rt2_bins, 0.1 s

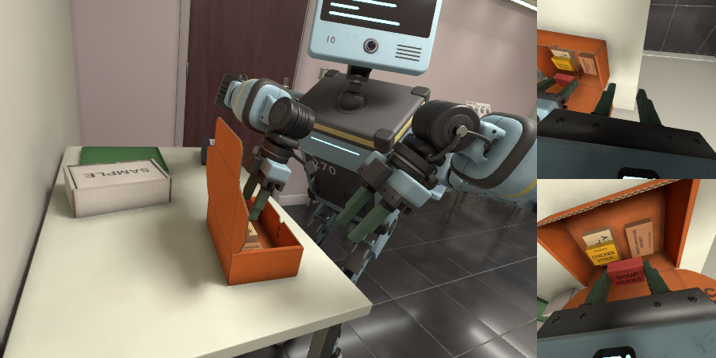R 562 42 935, 26 -14 -96, 46 89 -1, 55. L 554 269 1006, 35 -30 -89, 55 83 -7, 38. Base. Camera 1001 445 1253, -71 -59 -38, -68 72 16

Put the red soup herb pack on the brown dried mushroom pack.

0 131 135 115 128 128 128 133 128 128 128 128 128 128 168 128 128 128
